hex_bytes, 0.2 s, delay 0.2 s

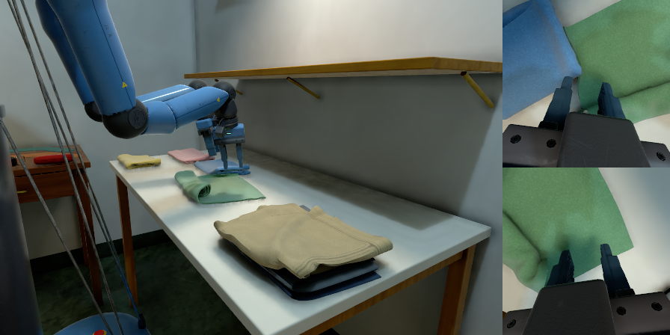R -57 245 1010, 11 98 13, 99 -11 -1, 37. L -137 237 1177, 22 97 4, -17 8 -98, 36. Base. Camera 350, 0 25 97, 100 0 0

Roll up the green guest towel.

7DE86C83D7F07CE72891C8AA8118567E47EBA59953800800800
